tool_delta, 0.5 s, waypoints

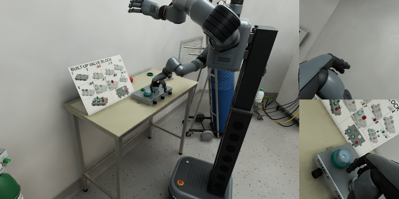R 90 562 1208, 13 99 11, -95 10 30, 51, tips 17 0 124, 28 90 125, 6 44 75, -13 40 67. L -37 53 1099, -43 21 88, 88 33 35, 96, tips 17 13 122, 29 -106 123, 6 -107 125, -18 -107 121. Base. Camera 1493, 2 47 88, 100 -5 0

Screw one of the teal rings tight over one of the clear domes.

R530559495495508501501t500500500i500502499m500500499r500500500 L499499500500500500500 B500500500
